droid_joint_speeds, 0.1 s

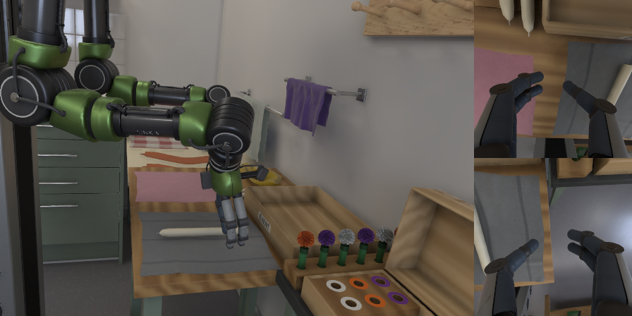R joints 22 -15 109 36 -101 65, 377 -271 105, 17 -7 -98, 8 -99 9, 45, tips 0 -31 146, 12 31 146, -12 31 146. L joints -12 -6 97 39 -78 98, 430 79 80, 7 -1 -100, 3 -100 1, 30, tips 0 24 146, 12 -23 147, -12 -23 147. Torso joints 754. Camera 199 -919 455, 25 93 -28, 97 -23 10

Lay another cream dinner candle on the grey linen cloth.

[0.00, 0.00, 0.00, 0.00, 0.00, 0.00, 0.65, 0.000, 0.000, 0.000, 0.000, 0.000, 0.000, 0.000, 0.000, 0.000, 0.42, 0.29, -0.32, 0.01, -0.23, -0.27, 0.76, 0.000, 0.000, 0.000, 0.000, 0.000, 0.000, 0.000, 0.000, 0.000, 0.000]
